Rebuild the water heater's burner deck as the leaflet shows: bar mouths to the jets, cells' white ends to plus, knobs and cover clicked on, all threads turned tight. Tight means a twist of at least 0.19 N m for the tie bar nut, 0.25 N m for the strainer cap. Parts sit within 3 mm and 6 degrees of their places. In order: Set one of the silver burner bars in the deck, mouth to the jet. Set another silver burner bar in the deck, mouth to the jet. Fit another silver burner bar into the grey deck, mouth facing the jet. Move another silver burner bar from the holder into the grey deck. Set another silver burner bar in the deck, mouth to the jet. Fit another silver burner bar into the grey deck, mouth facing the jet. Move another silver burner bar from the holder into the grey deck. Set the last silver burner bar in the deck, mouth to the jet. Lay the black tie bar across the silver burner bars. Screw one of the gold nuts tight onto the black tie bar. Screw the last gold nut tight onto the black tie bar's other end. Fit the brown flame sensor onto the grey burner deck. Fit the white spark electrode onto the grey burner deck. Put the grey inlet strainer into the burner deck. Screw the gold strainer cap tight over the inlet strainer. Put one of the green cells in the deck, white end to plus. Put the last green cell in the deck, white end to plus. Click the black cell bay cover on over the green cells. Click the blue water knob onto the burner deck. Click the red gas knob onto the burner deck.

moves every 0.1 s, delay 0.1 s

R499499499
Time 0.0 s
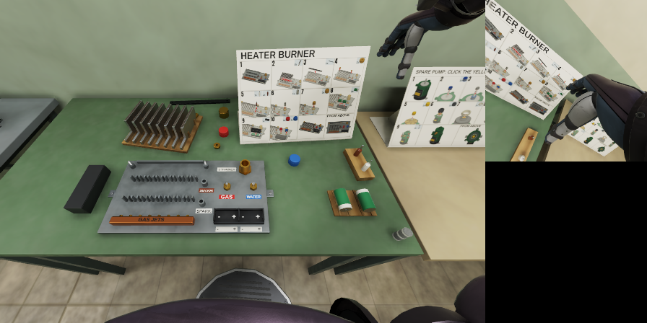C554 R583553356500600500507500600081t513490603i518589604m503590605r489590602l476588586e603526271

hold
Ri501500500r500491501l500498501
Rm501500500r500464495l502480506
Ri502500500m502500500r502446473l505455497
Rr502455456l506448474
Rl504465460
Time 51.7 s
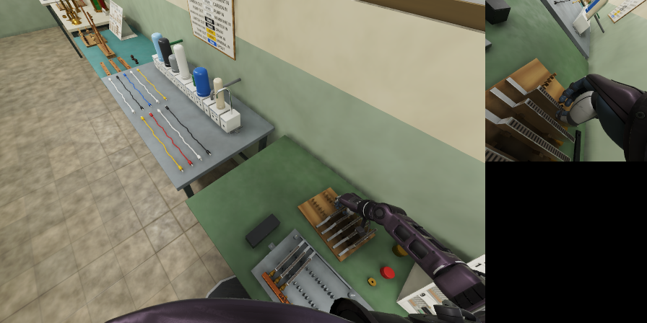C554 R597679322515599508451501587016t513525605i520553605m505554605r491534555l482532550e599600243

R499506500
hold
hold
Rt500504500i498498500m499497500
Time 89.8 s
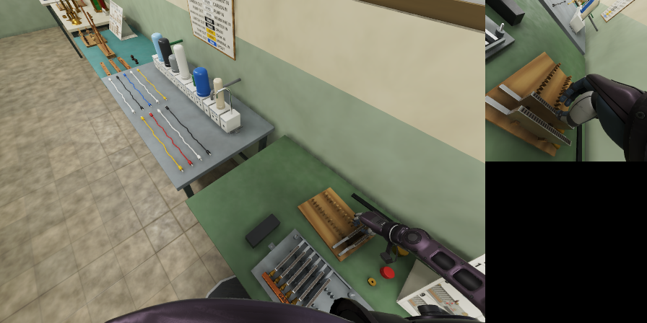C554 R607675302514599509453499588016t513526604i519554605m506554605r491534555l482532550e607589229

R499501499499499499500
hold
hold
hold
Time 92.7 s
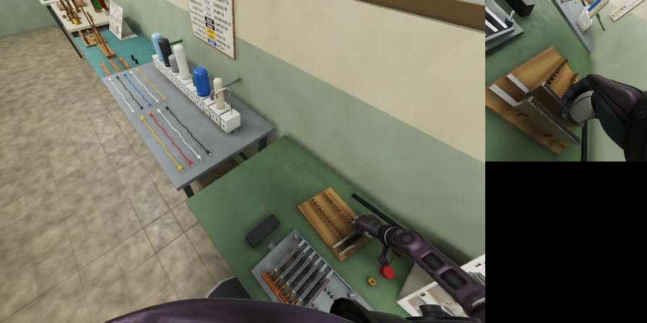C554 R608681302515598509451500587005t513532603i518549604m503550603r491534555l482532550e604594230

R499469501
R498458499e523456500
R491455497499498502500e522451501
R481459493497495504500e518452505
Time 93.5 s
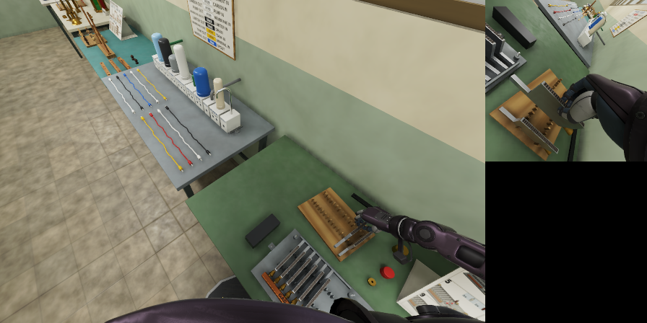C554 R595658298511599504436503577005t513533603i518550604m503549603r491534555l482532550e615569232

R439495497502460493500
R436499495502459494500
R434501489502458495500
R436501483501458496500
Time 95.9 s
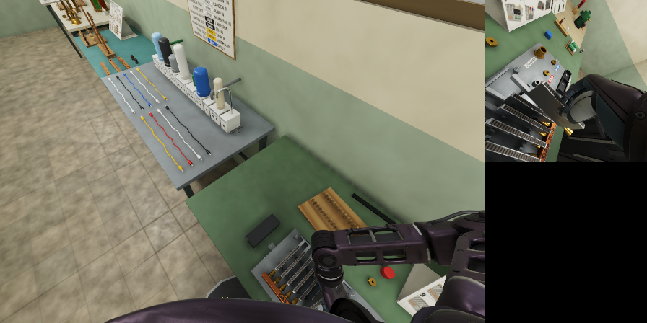C554 R560662251487598489561499421005t514533603i518550604m503549603r491534555l482532550e601581271

R510518498497490499500e489503515
R504524499e488509511
R500522500e490511506
R499514500e494507502
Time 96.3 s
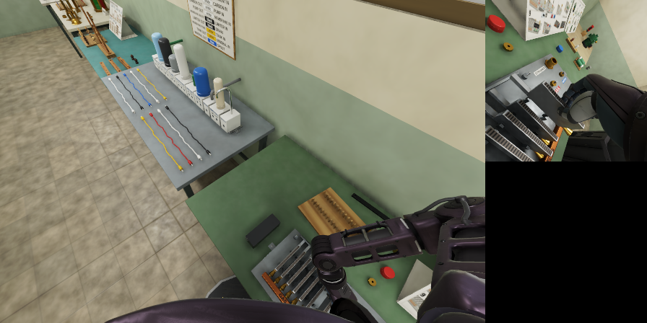C554 R564670250489598483570496429005t514533603i518550604m503549603r491534555l482532550e597583275

R499506500
hold
hold
hold
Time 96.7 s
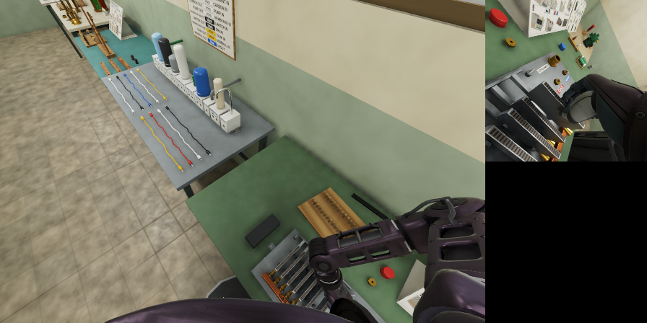C554 R564672250489598483570496429005t514533603i518550604m503549603r491534555l482532550e596585275

R499500499501500501500
R499502499503500502500
R499504498504501502500
R499505499
R499505500501500501500
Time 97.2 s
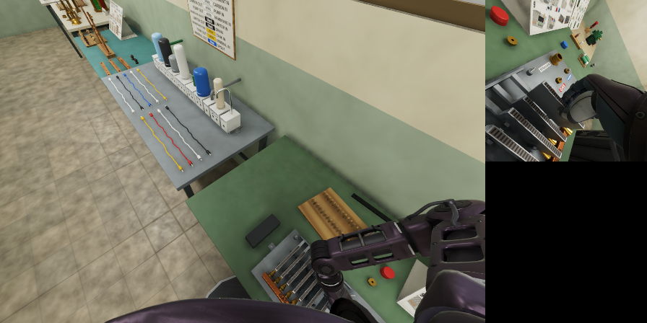C554 R564674250487598487569500428005t514533603i518550604m503549603r491534555l482532550e597585274

R499506500
R499506500
R499506500
R499506500
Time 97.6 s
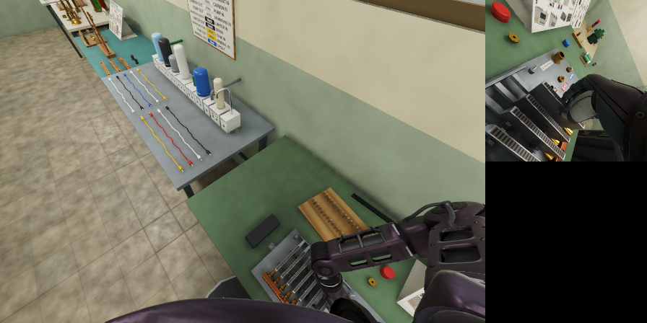C554 R564676250486598487570500428005t514533603i518550604m503549603r491534555l482532550e596586274

R500506500
R500505501
R500505501
R499505500501500498500
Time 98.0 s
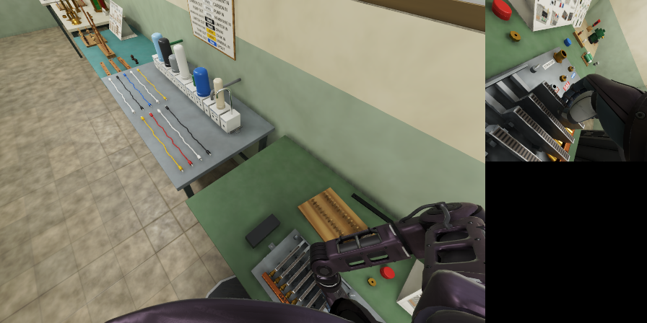C554 R564679250486598487570500428005t514533603i518550604m503549603r491534555l482532550e595587274

R498506499502500497500
R497505498503500496500
R497505498503500496500
R497504498503500497500
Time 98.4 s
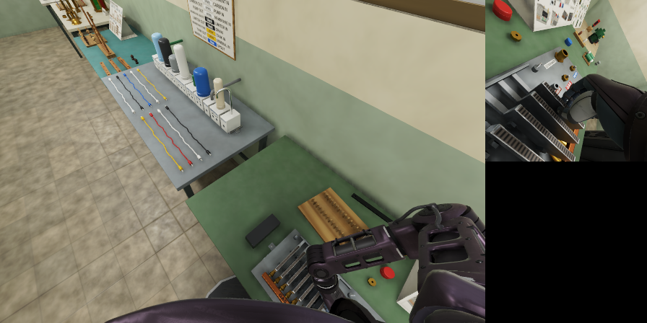C554 R564681250491599490570499428005t514533603i518550604m503549603r491534555l482532550e593590275

R498503499
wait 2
Rt500506498i500497499m500497499
Rt500501500i500499500m500499500
Rt500499500i500501500m500501500
R499500500
R499494500
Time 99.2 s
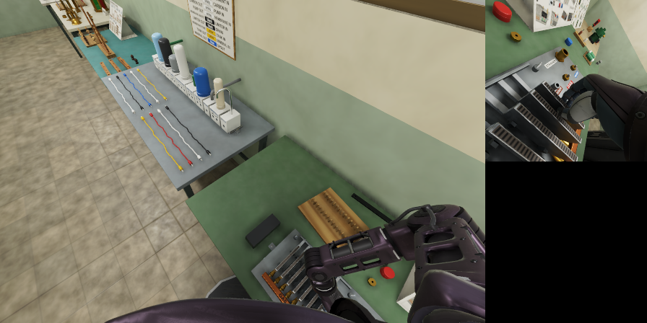C554 R563682249492599492570500428007t513531603i518551604m503550603r491534555l482532550e593591275

R498487500500501500500
R496481502500504499500
R493479505500508499500m500499500
R487481511500517498500t500497501m501500501
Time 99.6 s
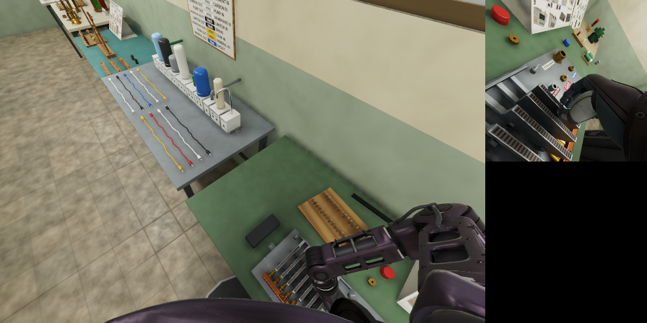C554 R563677250492599492567499426007t514531603i518551604m503550603r491534555l482532550e595587275

R480486516500526498500t499495501i501501501m501502502
R475491523503535498500m501503502
R475495529506539498500t499496501i502502501m501503501
R478498532508541498500
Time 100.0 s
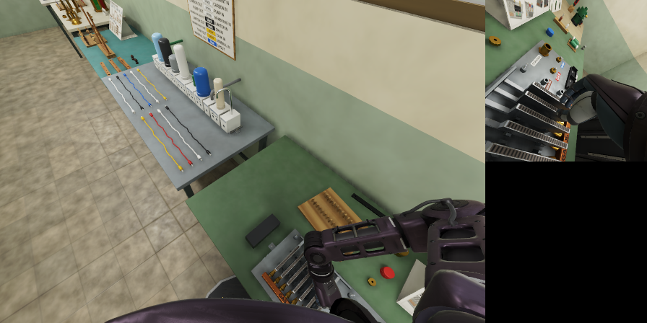C554 R556672257493600497537500407013t513527604i519552605m504552605r491534555l482532550e597585275

R480500533508541498500
R483501532508541499500
R484501532507541499500e506497495
R487502531506542500500e506497494
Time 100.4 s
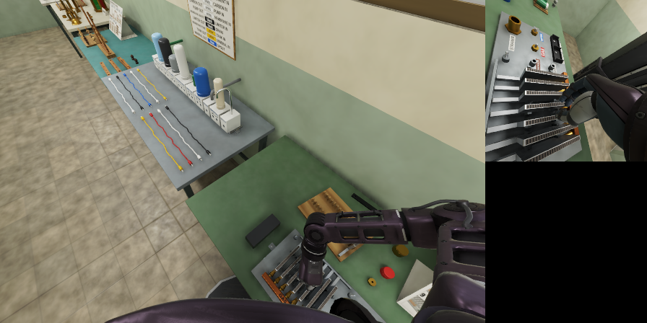C554 R549672270498599510484510402016t512525605i520553605m505554605r491534555l482532550e598584272

R489502531505542501500
R491502530504542502500
R493502529503541503500
R495502528501542504500
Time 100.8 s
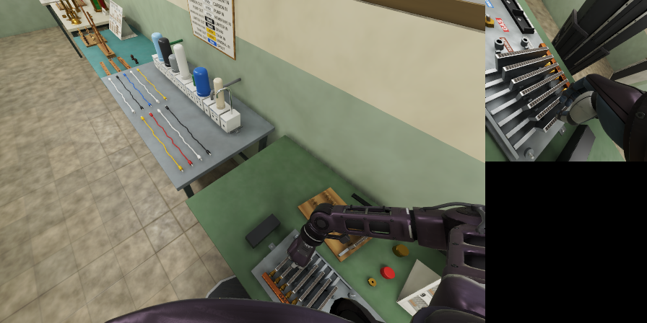C554 R545672282504599515435514426016t512525605i520553605m505554605r491534555l482532550e601584269

R498501527500541505500
R500501527499541506500
R503500526499541507500
R506500525499541508500
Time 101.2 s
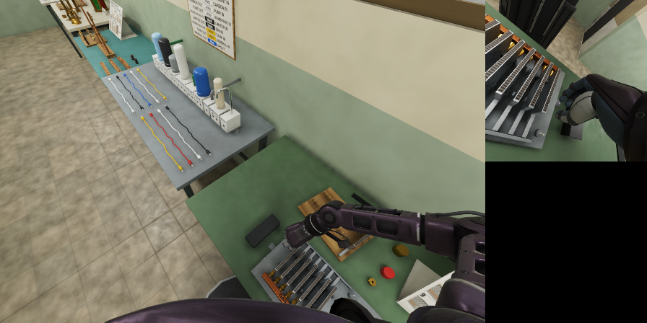C554 R545673293505599512405508471016t512525605i520553605m505554605r491534555l482532550e603585265

R510499524498541508500e507498488
R513499524498541509500
R516499523498541510500
R521499522498541511500
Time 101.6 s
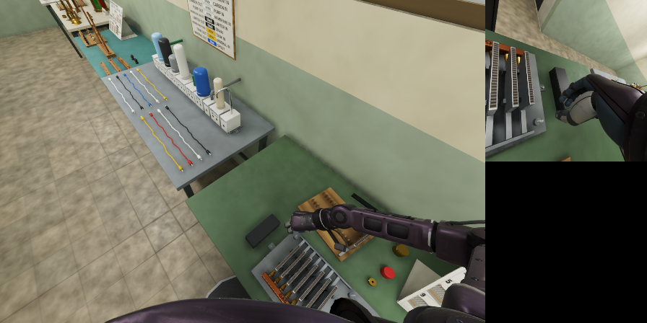C554 R549672302499600508403497524016t512525605i520553605m505554605r491534555l482532550e605584260

R526499521498540511500
R531498519498540511500
R535498517499540511500
R541498514500541511500
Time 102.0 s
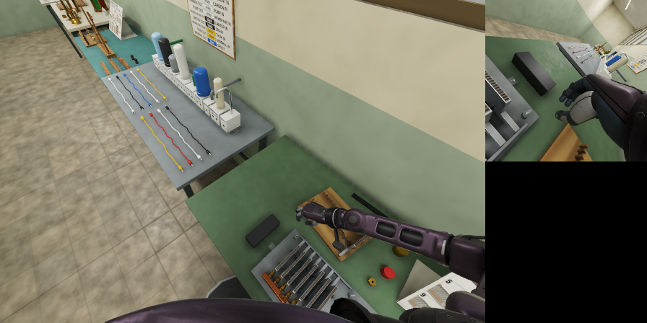C554 R559672310488599508430486570016t512525605i520553605m505554605r491534555l482532550e607585252

R547499511500540510500
R555499507501539508500
R560498502501535506500
R561498494502527501500
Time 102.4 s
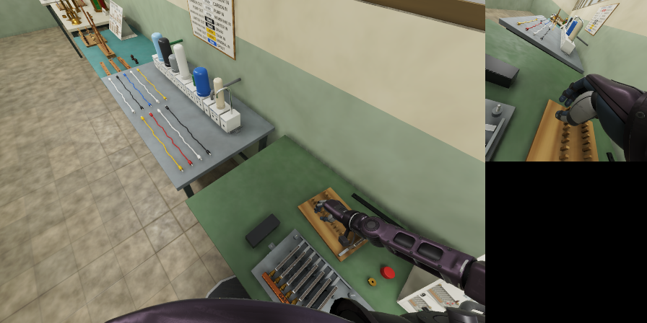C554 R578671315482597516476480595016t512525605i520553605m505554605r491534555l482532550e608587240

R558499487501515495500
R549502479499499488500
R541504473496486483500e497503474
R532506470495479480500e498500480
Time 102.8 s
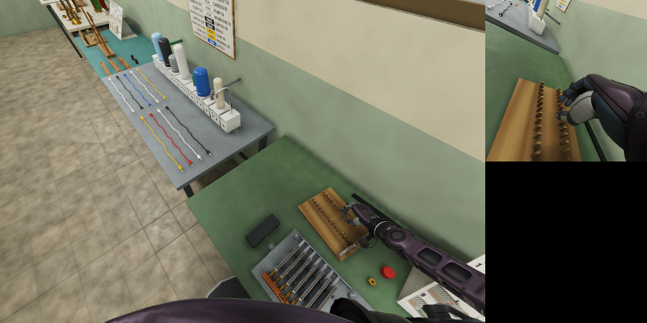C554 R599671309491598518489481598016t512525605i520553605m505554605r491534555l482532550e608588229

R524505472494477481500
R517506475494479484500
R513505480494483488500
R508505486496489492500
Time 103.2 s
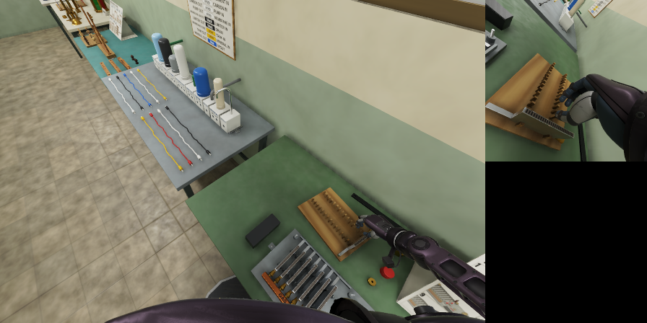C554 R609674298510599511459494591016t512525605i520553605m505554605r491534555l482532550e608587225

R504505492497494495500
hold
hold
R498499501500500500500
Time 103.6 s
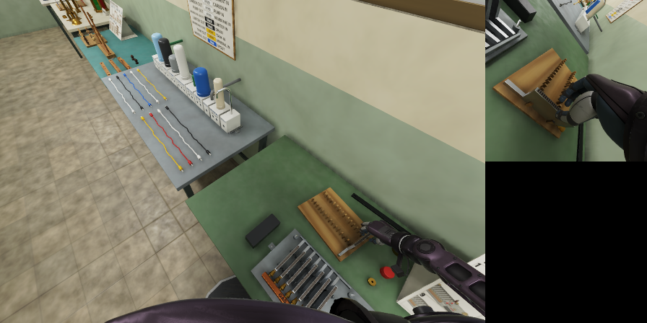C554 R611676295515598509452500588016t512525605i520553605m505554605r491534555l482532550e608587225

hold
R499500500
R499500500
hold
hold
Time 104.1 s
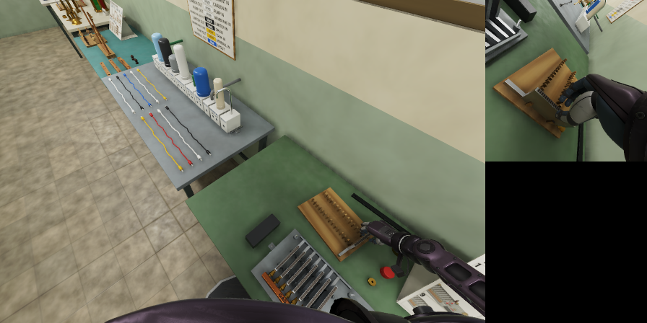C554 R611676295515598509452500588016t512525605i520553605m505554605r491534555l482532550e608587225

R499503501
R499506501
R499510501
R499512502
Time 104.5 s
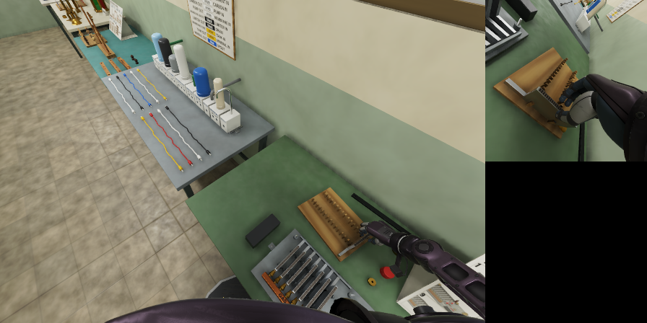C554 R611678295515598509452500587016t512525605i520553605m505554605r491534555l482532550e607589225

R499511502500499500500
R499507501
hold
R499501500
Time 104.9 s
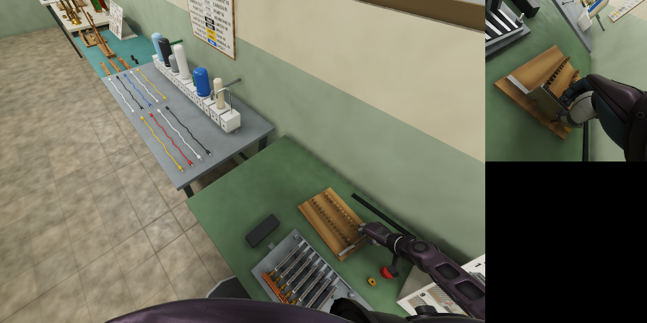C554 R611681296515599509451500587016t512525605i520553605m505554605r491534555l482532550e605593226

R499500500
hold
hold
Rt501509499i498495499m499495498
Rt502512497
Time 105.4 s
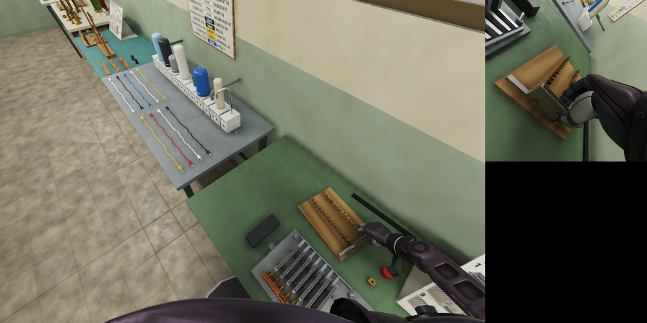C554 R611681296515599509451500587014t513526605i520553605m505553605r491534555l482532550e604593226

Rt502512497i498495499m499495498
Rt502512495i499495498m499495497
Rt502512495
Rt501512495m500495498
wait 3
R499492501
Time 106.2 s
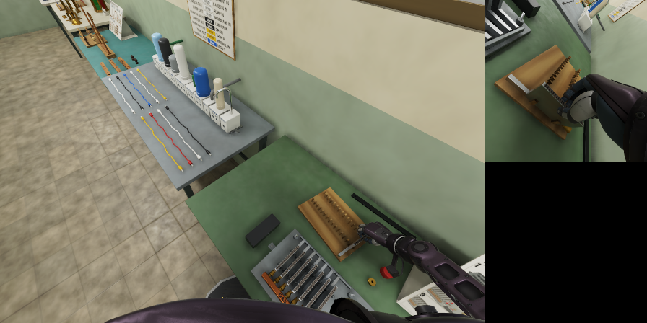C554 R611681296515599509451500587005t513533603i518550604m504550603r491534555l482532550e604593226

R499484501
R499468501
R497457500
R490454500501501500500
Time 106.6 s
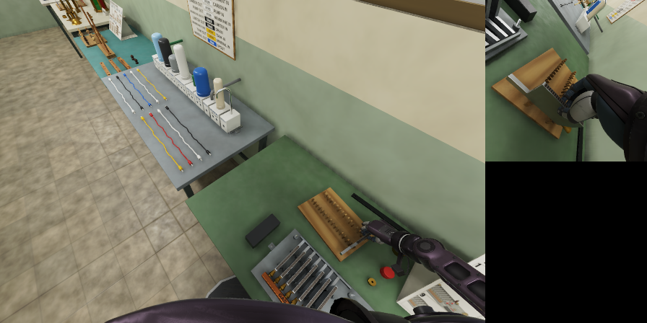C554 R611671296515598509451500587005t514533603i518551604m504550603r491534555l482532550e610582225

R480459500503501501500
R465470498504496501500
R453482496505489500500
R449492494504481498500
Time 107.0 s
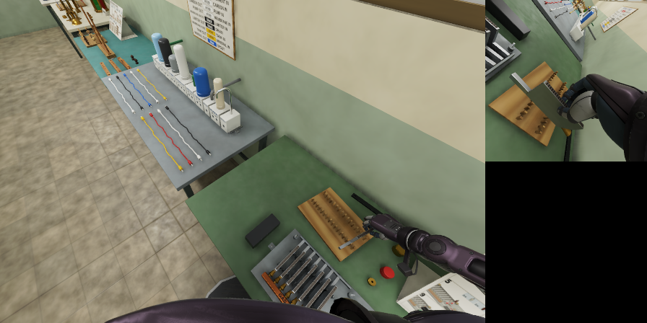C554 R601659295514598514447496584005t514533603i518551604m504550603r491534555l482532550e616565229

R449496493503474496500
R455499493502474495500
R463500495501477496500e500500514
R471500497500482497500e501497517
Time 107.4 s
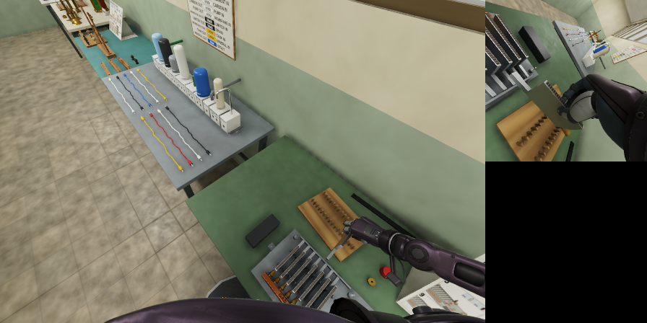C554 R585660292513597522423496563005t514533603i518551604m504550603r491534555l482532550e615567231

R476500497500484497500e502497517
R476498496499483497500e500499512
R467499493499476498500
R457498489498468498500
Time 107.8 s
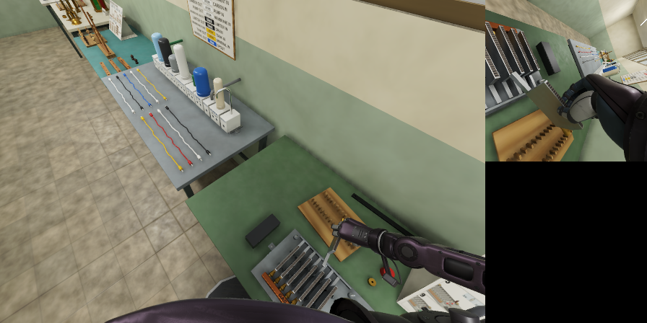C554 R576659291511596524410500543005t514533603i518551604m504550603r491534555l482532550e616565236

R451497484497460499500
R451496480496457501500
R456495475495457503500
R460494471494457504500
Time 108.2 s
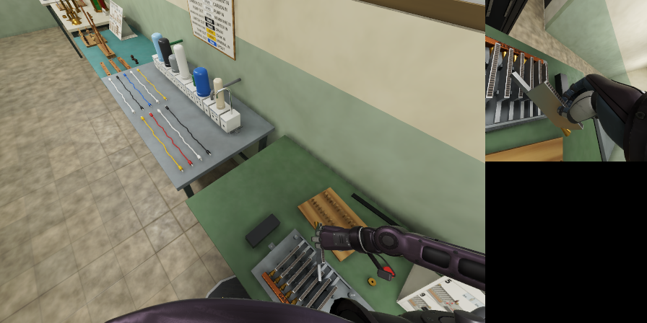C554 R558657283498597523400500491005t514533603i518551604m504550603r491534555l482532550e614571240

R466494466494456504500
R472495463494457504500
R480497461494457504500
R487499460494457503500e492515516
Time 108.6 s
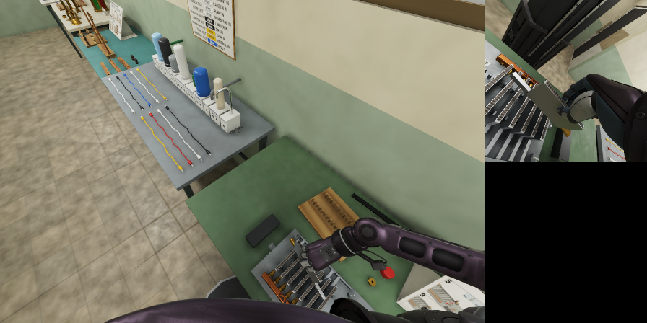C554 R547656269483598510421492439005t514533603i518551604m504550603r491534555l482532550e612578245

R494500463495459502500e492512517
R499502468497463501500e493509516
R503503472498466500500
R506504476499469500500
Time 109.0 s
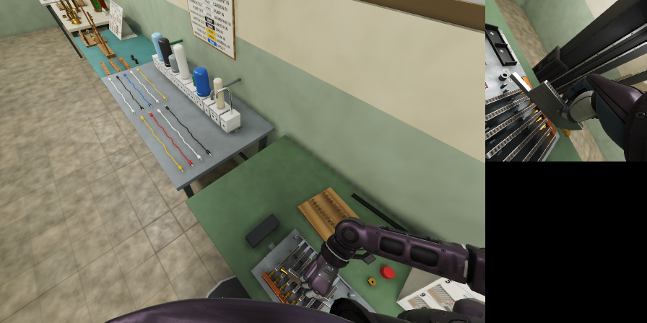C554 R546656256479598496461488409005t514533603i518551604m504550603r491534555l482532550e609582251

R509505480500471499500e495505512
R512506482501471499500e495500516
R515506485502469500500e495497520
R518506486502467500500e494495522
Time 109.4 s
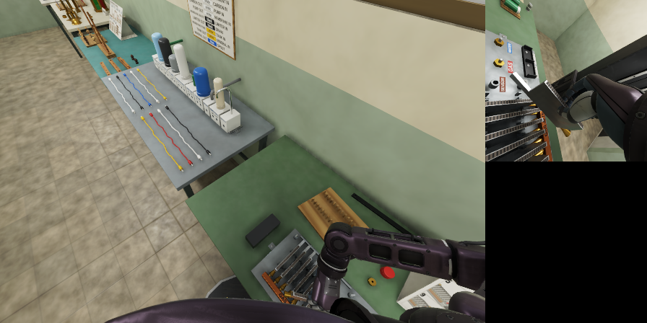C554 R551659249482598490499490401005t514533603i518551604m504550603r491534555l482532550e607583256

R522507489503465500500e493494524
R525506491503463500500e493492524
R525505495503464501500e493491524
R524504498502467501500e493490523
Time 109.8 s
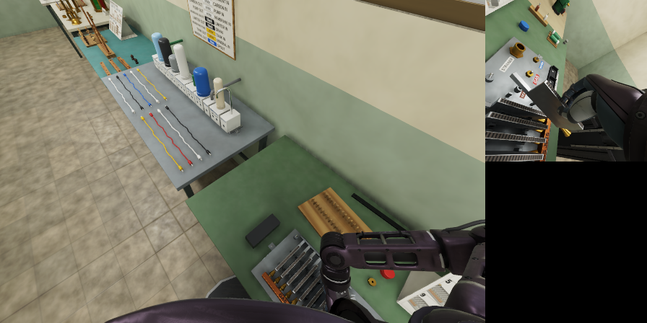C554 R560661245487598486545494411005t514533603i518551604m504550603r491534555l482532550e605580265

R520506500502473501500e493494518
R516509501502479500500
R509517500501487500500
R504523500
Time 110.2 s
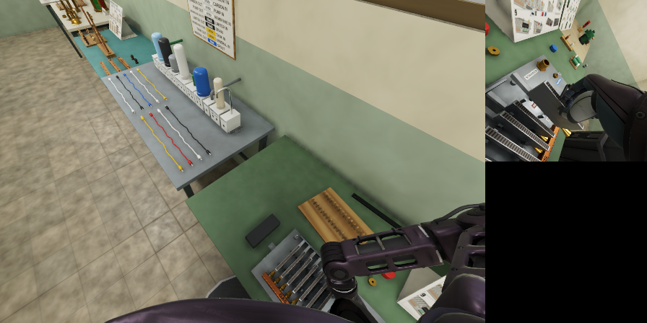C554 R567665245490598485569496428005t514533603i518551604m504550603r491534555l482532550e602579270

R500523500500498500500
R499517501
R498509500
hold
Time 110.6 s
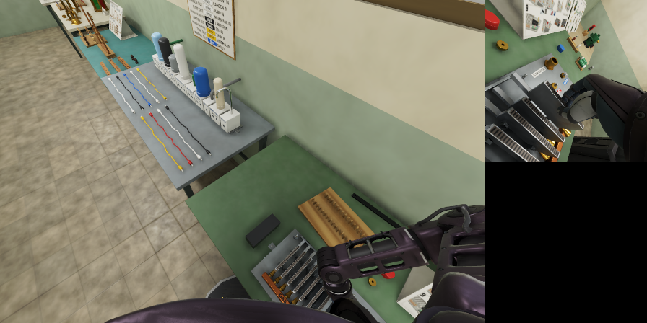C554 R567672245490598485570496429005t514533603i518551604m504550603r491534555l482532550e599584271

hold
hold
hold
hold
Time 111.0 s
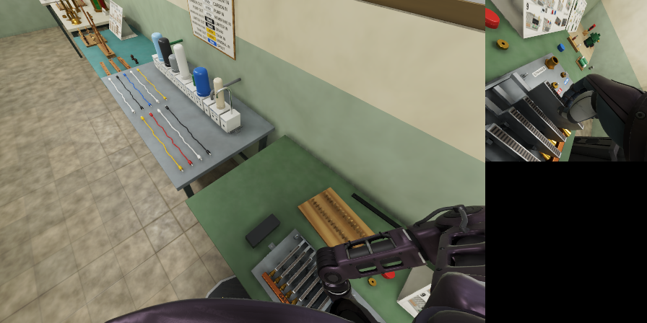C554 R567672245490598485570496429005t514533603i518551604m504550603r491534555l482532550e599584271

R500500500
hold
hold
hold
R499499500499500500500
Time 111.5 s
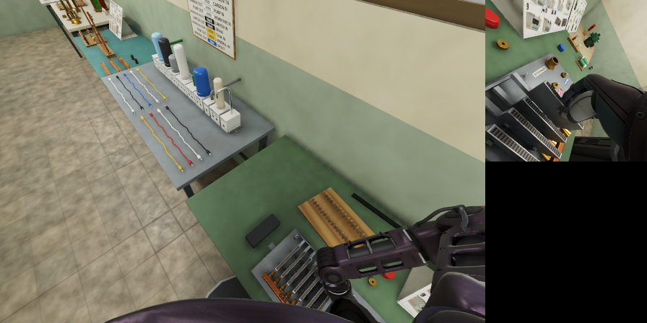C554 R568672245490598485570496429005t514533603i518551604m504550603r491534555l482532550e599584271

R499500500496499501500
R500501501495498502500
R500504501496498502500
R500505501
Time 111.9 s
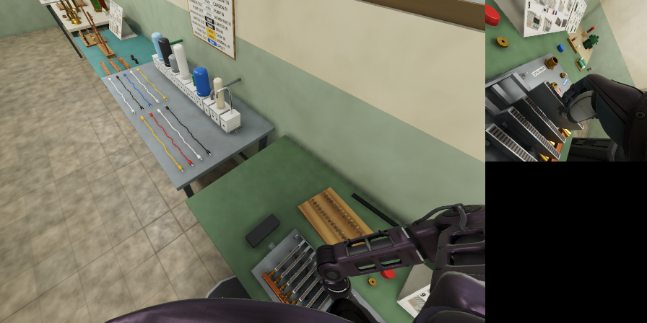C554 R568673245488597480571494430005t514533603i518551604m504550603r491534555l482532550e599584272

R499506500
R499506500
R499506499
R499506500
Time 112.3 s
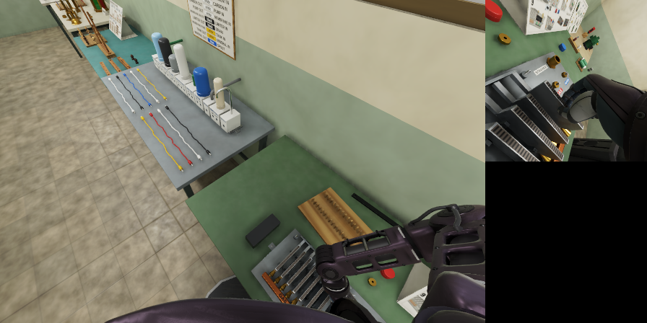C554 R568676245488597480572494430005t514533603i518551604m504550603r491534555l482532550e598586272

R499505500
R500505501
R501505501500500499500
R500506500501500498500
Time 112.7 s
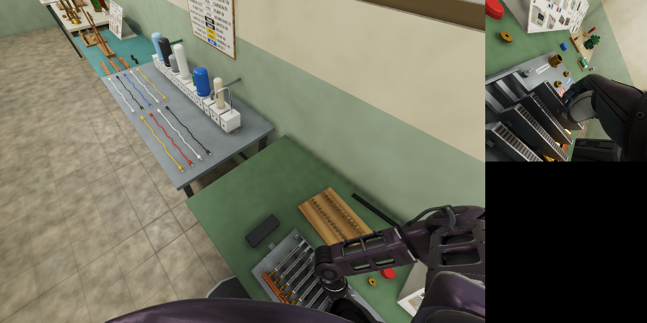C554 R568678245488597480572494430005t514533603i518551604m504550603r491534555l482532550e597587272

R498506499502500497500
R497505499503500497500
R497505498503500497500
R497505498503500497500
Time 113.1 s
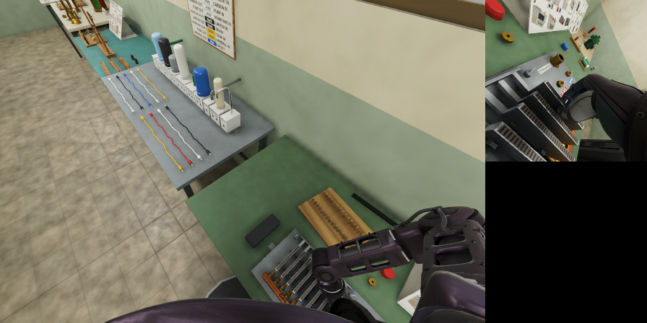C554 R568680245492598483571494430005t514533603i518551604m504550603r491534555l482532550e595589273

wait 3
Rt500508497i500496499m500497499
Rt500502500i500499500m500499500
Rt500499500i500501500m500501500
Rt500499500i500501500m500501500
R499496500
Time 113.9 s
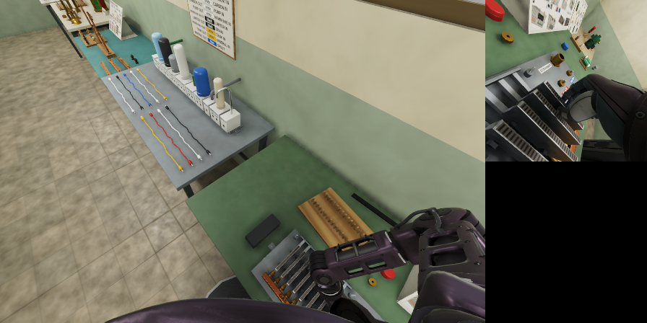C554 R568681245493599484571494430007t514532603i518552605m503551604r491534555l482532550e594590273

R499492500
R499487500
R499484500
R499486500t500498500m500499500
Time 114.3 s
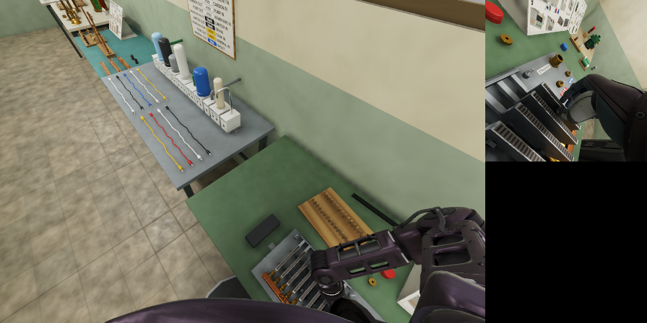C554 R568678245493599484571494430008t514531603i518552605m503551604r491534555l482532550e596588273

R499490500t499496501i501500500m501501501
Rt499495501m501502501
Rt499495501i501501500
Rm501502501
